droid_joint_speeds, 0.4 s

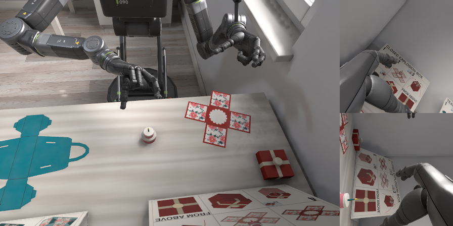R joints 78 33 -77 109 -3 -31 23, 605 31 146, 90 18 -39, 3 88 47, 96, tips 15 -12 123, 23 106 124, 6 106 125, -10 40 66, -21 39 60. L joints 22 23 20 131 36 -49 74, 532 306 249, 75 -66 -1, -64 -72 -26, 96, tips 15 12 123, 23 -106 124, 6 -106 125, -10 -40 66, -21 -39 59. Torso joints 183. Base. Camera 979 68 638, -55 8 -83, 7 100 6

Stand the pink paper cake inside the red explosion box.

[0.00, 0.00, -0.04, -0.02, 0.02, -0.03, 0.07, 0.00, 0.000, 0.000, 0.000, 0.000, 0.000, 0.000, 0.000, 0.000, 0.000, 0.000, 0.000, 0.000, 0.000, 0.000, 0.000, -0.01, 0.00, 0.00, -0.01, 0.00, 0.01, -0.01, 0.00, 0.000, 0.000, 0.000, 0.000, 0.000, 0.000, 0.000, 0.000, 0.000, 0.000, 0.000, 0.000, 0.000, 0.000, 0.000, 0.004, 0.000, 0.000, 0.000]
